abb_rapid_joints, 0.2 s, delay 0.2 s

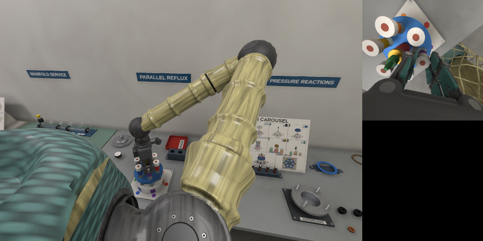R joints 113 29 54 131 -90 -59 -15, 504 -40 177, 0 0 -100, -94 -35 0, 28. Torso joints 749. Base. Camera -48 -234 789, 84 4 -54, 3 -100 -4
MoveAbsJ [112.7,29.3,53.5,131.2,-90.4,-58.8,-14.8], vmax, fine, tool0;
g_MoveTo 27.7;
Set_torso [748.6];
Set_base [0.0,0.0,0.0];

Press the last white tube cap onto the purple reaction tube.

MoveAbsJ [113.9,29.6,53.9,131.6,-89.0,-59.1,-15.2], vmax, fine, tool0;
g_MoveTo 14.7;
Set_torso [746.6];
